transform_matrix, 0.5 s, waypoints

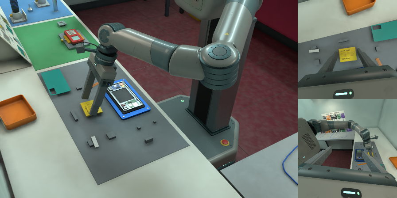R 468 -100 341, -21 91 -37, 96 11 -27, 128. L 655 203 31, 35 -3 -93, -9 -100 0, 81. Base. Camera 934 1023 754, -41 -66 -63, -86 51 4
right matrix: 0.204 0.956 -0.210 0.468 0.408 0.112 0.906 -0.100 0.890 -0.270 -0.367 0.341; gripper: 0.128
left matrix: 0.931 -0.087 0.353 0.655 -0.081 -0.996 -0.031 0.203 0.355 0.000 -0.935 0.031; gripper: 0.081
base: 0.000 0.000 0.000

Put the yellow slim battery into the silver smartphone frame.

right matrix: 0.203 0.957 -0.210 0.468 0.408 0.112 0.906 -0.100 0.890 -0.269 -0.367 0.341
left matrix: 0.931 -0.086 0.354 0.656 -0.081 -0.996 -0.030 0.203 0.355 -0.001 -0.935 0.026
